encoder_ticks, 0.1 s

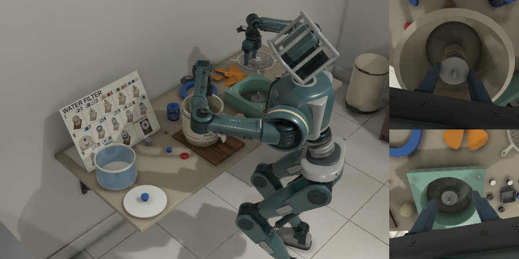R joints 106 87 -88 118 -81 105 -132, 339 -398 928, 0 0 -100, -26 -97 0, 64. L joints 93 16 -82 91 93 -98 76, 446 11 901, 0 -1 -100, 0 -100 1, 49. Torso joints 269. Base. Camera -133 1730 2297, 26 -72 -64, -94 -34 0
3257,3035,1042,3394,1131,3244,543,64,3109,2229,1112,3085,3109,933,2911,49,269,0,0,2048

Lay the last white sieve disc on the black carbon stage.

3257,3036,1042,3394,1131,3244,544,64,3108,2229,1112,3085,3110,933,2911,64,269,0,0,2048
